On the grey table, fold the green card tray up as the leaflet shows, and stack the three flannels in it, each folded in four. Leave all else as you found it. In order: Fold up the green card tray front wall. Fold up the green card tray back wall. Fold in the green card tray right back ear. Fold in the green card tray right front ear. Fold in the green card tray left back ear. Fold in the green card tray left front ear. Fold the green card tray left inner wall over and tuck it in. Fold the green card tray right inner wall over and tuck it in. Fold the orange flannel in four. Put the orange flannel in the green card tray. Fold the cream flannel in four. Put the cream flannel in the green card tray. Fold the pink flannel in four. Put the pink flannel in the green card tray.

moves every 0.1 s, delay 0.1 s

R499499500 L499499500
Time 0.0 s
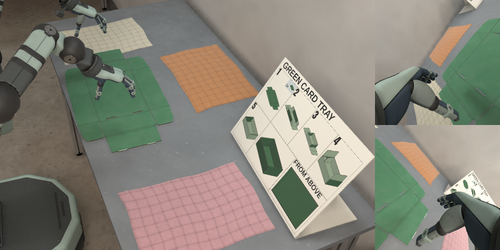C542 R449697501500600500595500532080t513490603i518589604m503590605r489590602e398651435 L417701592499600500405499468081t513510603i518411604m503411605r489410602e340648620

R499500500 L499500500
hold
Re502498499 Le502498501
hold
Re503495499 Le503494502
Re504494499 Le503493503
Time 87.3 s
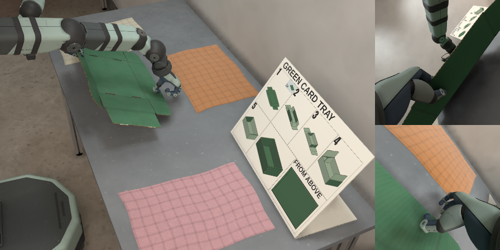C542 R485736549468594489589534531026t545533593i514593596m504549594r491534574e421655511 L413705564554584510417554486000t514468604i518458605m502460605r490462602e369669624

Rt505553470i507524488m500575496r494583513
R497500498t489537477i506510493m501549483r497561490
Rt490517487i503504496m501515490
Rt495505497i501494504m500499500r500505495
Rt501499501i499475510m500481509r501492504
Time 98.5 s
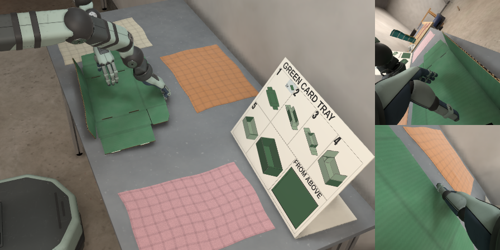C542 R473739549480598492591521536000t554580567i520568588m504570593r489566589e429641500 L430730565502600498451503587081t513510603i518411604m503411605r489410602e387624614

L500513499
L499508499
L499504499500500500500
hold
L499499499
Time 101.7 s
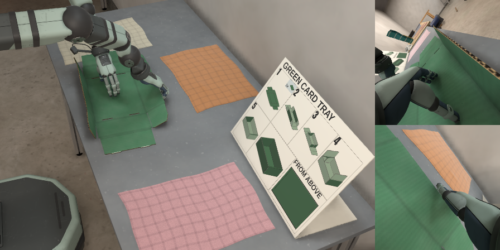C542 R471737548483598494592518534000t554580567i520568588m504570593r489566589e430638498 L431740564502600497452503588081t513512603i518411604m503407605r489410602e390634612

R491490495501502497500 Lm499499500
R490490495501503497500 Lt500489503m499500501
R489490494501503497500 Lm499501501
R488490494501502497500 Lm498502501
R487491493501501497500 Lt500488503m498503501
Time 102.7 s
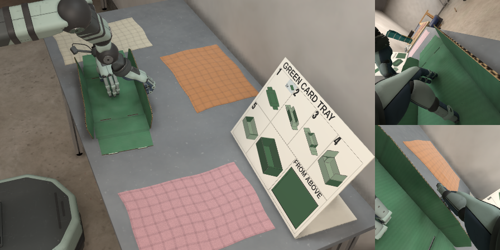C542 R460729543494600499595506530000t554580567i519567588m504570593r489566589e432628492 L431740564502600498453503588081t512512603i518411604m504406604r489410602e391634611

R485501493500501498500r499497499 L498512503t501486504m497508502
R486503494500500498500
R488504494i500498499 Lt501485504m497509502
R490505495500500499500e501505499
R491505496e501505499 Lt501485504m498510503
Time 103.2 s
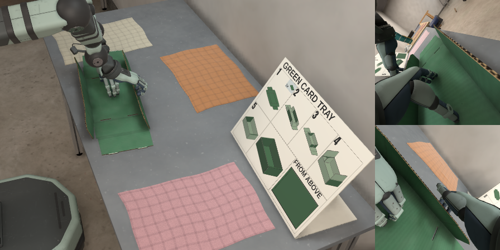C542 R454729541498600499595502530000t554580567i519566587m504570593r488566588e432628491 L431740564502600497453503588081t512512603i518411604m504407604r489410602e391634611

R492505497i500499500r501497500e501505499 Lm498511503
R495504497500500500500 Lt501485504m498512503
Lt501485504
Ri500500501 Lm497513502
L498512503t501484504
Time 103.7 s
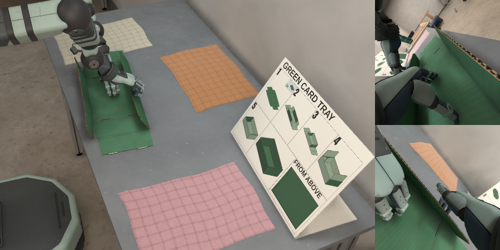C542 R453730540499600500595501530000t554580567i519566588m504570593r489566588e432629491 L431740564502600497453504588081t512512603i518411604m503408605r489410602e391634611

Lm497514502
R497503499 Lm498514502
R496504498500501500500i500501500r500498500 Lt502483504m498514502
R495505498 Lm498515502
R494505498
R494505498 Lt502482504
R495505498500500500500 Lm499515502
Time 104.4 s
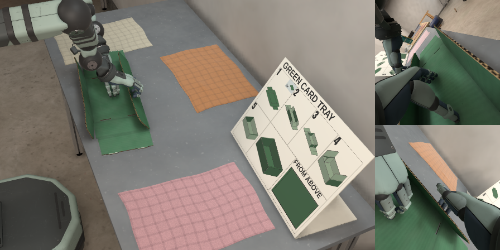C542 R451731540500600500596500530000t554580567i519567588m504570593r489566589e432629491 L431740564502600497453503588081t513512603i518411604m503409605r489410602e391634611

R495505498r500497501
R495505498 Lt501481504m499515502
R495505498 Lt501481504m499516503
R495505498500500500500
R496506498 Lt501481504
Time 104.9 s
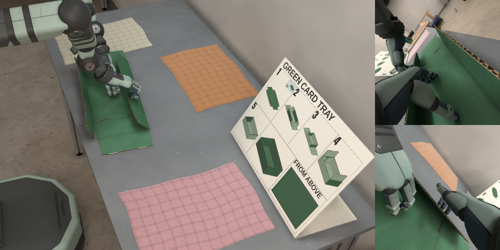C542 R450732540501600500595499530000t554580567i519567588m504570593r489566589e432630492 L431740564502600497453503588081t513512603i518411604m503409605r489410602e391634611

R496506498r501498499 Lt501481504
R496506498 Lt501480504
R495506498
R495505498 Lm500517502
hold
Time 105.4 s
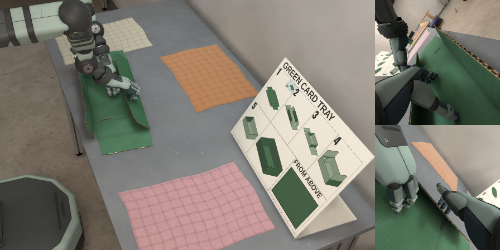C542 R449733539502600501595498530000t554580567i519567588m504571593r489566588e432631492 L431740564502600497453504588081t513512603i518411604m503409605r489410602e391634611

Rr500498500
Lt500479504
hold
R498503499r500498501
R499500499m501499501
R503496500499500503500 Lt500478504m499518501
R509493502
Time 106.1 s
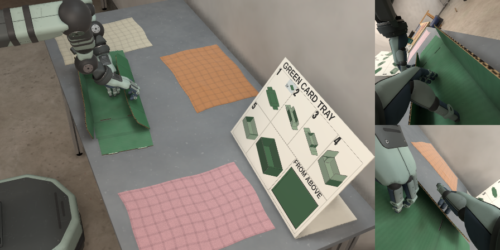C542 R450732539500600500595500530000t554580567i519567588m504571594r489566590e432630492 L431740564502600497453504588081t513512603i518411604m503410605r489410602e391634611

R517493505499500504500m500499500r499497500
R524494507499500505500r499497499 Lm500516502
R529498509498500505500
R532502509498501505500 Lm500515502
R532504505r501500500
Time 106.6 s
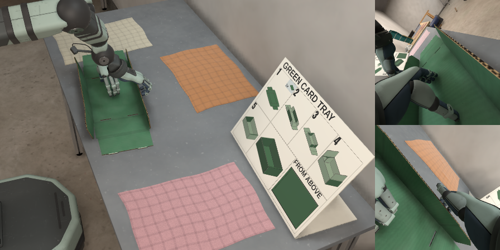C542 R462730543492600497595508529000t554580567i519567588m504570594r488564589e432629493 L431740564502600497453503588081t513511603i518411604m503412605r489410602e391634611

R533503499501501499500r501502500 Lt499478504m500514502
R532501492501501497500
R531501486501501497500 Lm501513502
R530501482501501496500
R528501480501501496500
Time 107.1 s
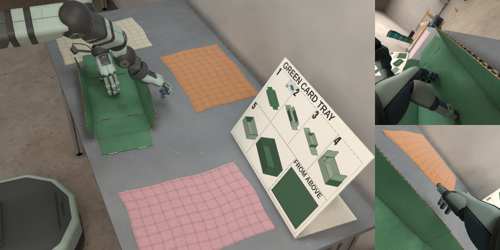C542 R479730539496600498596505528000t554580567i519567588m504570594r489565589e433632490 L431740564502600497453503588081t513510603i518411604m503412605r489410602e391634612

R526502478501501496500e504508483 Lm501513503
R525504476501501497500e503509482
R522505475501501497500e504508485 Lm500512503
R519505476501500497500e502506485 Lm500512502
R516504478501500497500e502504487 Lt498479504
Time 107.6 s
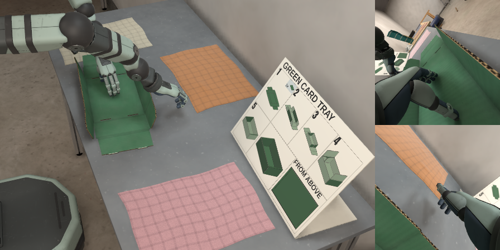C542 R491732527502600500596498527000t554580567i519567588m504570594r489565589e434636482 L431740564503600497452504588081t513510604i518411604m503412606r489410602e390634612

R512504481 L497513501t498480504
R508503486501501499500 Lm500511502
R505503492
R502502496 Lt499482503m501510501
Lm501509501
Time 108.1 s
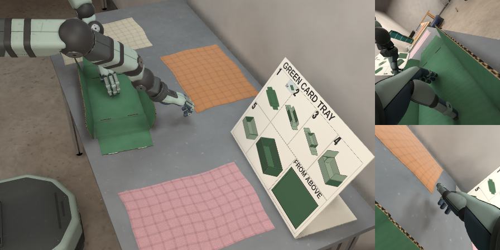C542 R495733521504600502596496526000t554580567i519567588m504570594r489565589e435637478 L431740564503600497452504588081t513509604i518411604m503412606r489410602e390634612

hold
Lt499482503
Lm500508502
hold
Lt499483503m500507502
R502501501
Lm500507502
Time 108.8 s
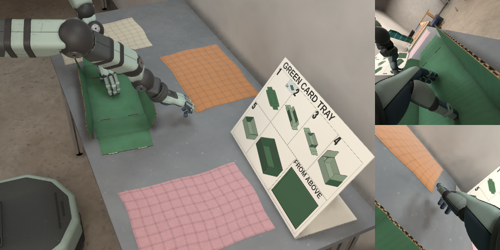C542 R495733521504600502596496526000t554580567i519567588m504570594r489565589e435637478 L431740564502600498452503588081t513509604i518411604m503412606r489410602e391634612

Lt499484503m500506502
R500501500
Lt499485503
Rt500500501i500500501 Lm501505501
Rt507489507i500503507m500502501r500501501
Rt508464523i499511514m499505504r500504505 Lm501504501
Rt491439534i499518514m499513509r500513511 Lt499486503
Rt458425529i499516508m499514509r500517511
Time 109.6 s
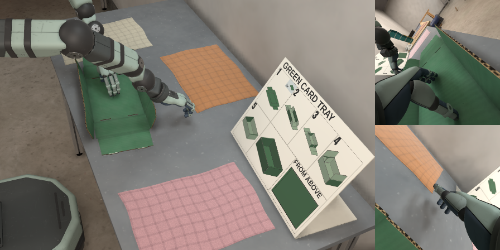C542 R495734521504600502596496526000t561568575i519572596m504572595r489567590e435637478 L431740564502600498452503588081t513509604i518411604m504412605r489410602e391634611

Rt453442515m500513506r500519507 Lm500503502
Rt467466502i499503500
Rt487485497m500503501 Lt499487503
Rt493494498 Lm500502501
Rt496498499
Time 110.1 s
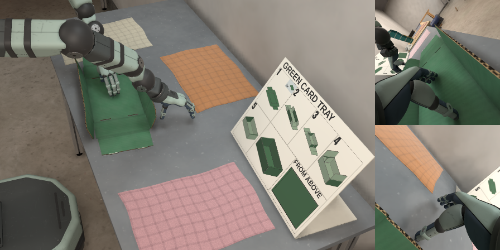C542 R495734521504600502596496526080t516491604i518589604m504590605r489590602e435637478 L431740564502600497452503588081t513509604i518411604m503412606r489410602e390634612

R499501500 Lt499488503
R498501500 Lt499489502m500501501
R495501500499499500500
R491501500
R488500498501499499500 Lt499490503
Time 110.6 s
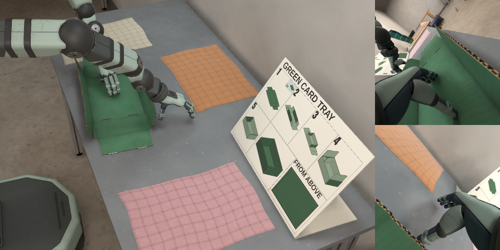C542 R493734521504600501596496527080t513490603i518589604m504590605r489590602e435636478 L431740564503600497452504588081t513508603i518411604m503412605r489410602e390634612

R486498495502499499500 Lt499491502m500501501
R486495493503499498500 Lm500500501
R485494493504500498500 Lt499493501
R484495495506500497500 Lt497496501
R483496496507499497500 Lt498500501m500500502
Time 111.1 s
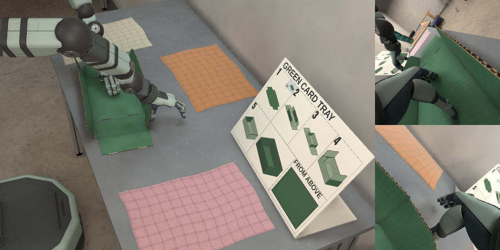C542 R487732519506600505596492528080t513490603i518589604m504590605r489590602e435632472 L431740564503600497452504588081t513508602i518411604m503411605r489410602e390635612

R483496497507499496500 Lt498503500
R483495499507499496500t499499500 L497513502t498505499m500499502
R482495501507499496500t499498499 Lt498504498m500498501
R484495503507499495500 Lm500496501
R485494505506499494500
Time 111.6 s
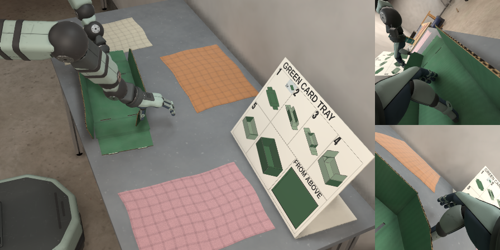C542 R477729519514597519594481528080t512490603i518589604m504590605r489590602e434630463 L431740564504600496452506588081t513512601i518411604m504414606r489410602e390635612

R486493507505499494500 Lm500495501
R487492510505499494500t501499499e500503497 Lm500494501
R489492511504500494500t502500500
R491492512504500494500t502501500 Lm499493500
R492492514503500494500t502502501
